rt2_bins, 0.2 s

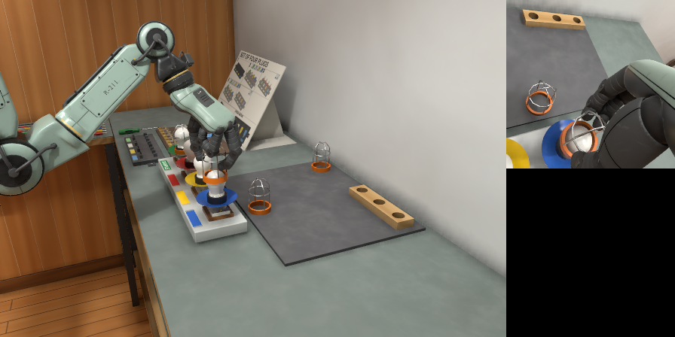R 475 111 167, -7 16 -98, 81 -56 -15, 40, tips 19 27 148, 30 87 149, 9 85 149, -13 52 68. Base. Camera 419 -762 512, 15 91 -39, 98 -17 -3

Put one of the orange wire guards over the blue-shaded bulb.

0 128 128 124 128 128 128 199 128 128 128 128 128 128 128 128 128 128 128 128 128 128 128
